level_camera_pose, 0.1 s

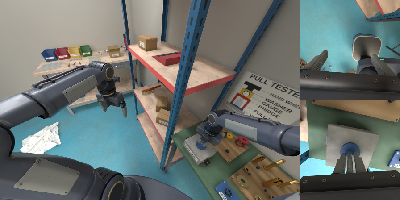R 299 576 282, 0 100 0, 66 0 -75, 21. L -180 399 358, 0 100 0, 95 0 -33, 110. Base. Camera 666, 0 66 75, 100 0 0
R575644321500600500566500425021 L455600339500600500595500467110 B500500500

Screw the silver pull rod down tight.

R575644321500600500565500424033
